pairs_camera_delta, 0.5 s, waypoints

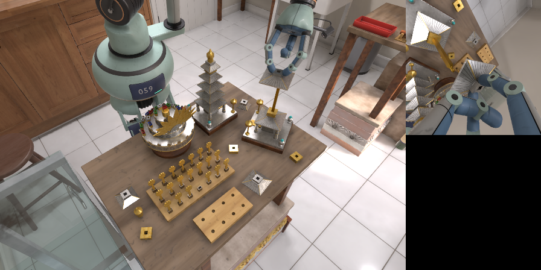R 200 -172 640, -26 93 27, -40 15 -90, 28, tips 0 29 102, 16 8 148, -17 9 148. Base. Camera 655, -3 -65 -76

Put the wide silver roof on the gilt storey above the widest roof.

position x=+21 y=-25 z=+20 rotation rx=+0.1 ry=-0.2 rz=-0.1 grip=-14 index index_x=-13 index_y=-3 index_z=-5 middle middle_x=+13 middle_y=-2 middle_z=-5 | base forward=+0 left=+0 turn_left=+0.0
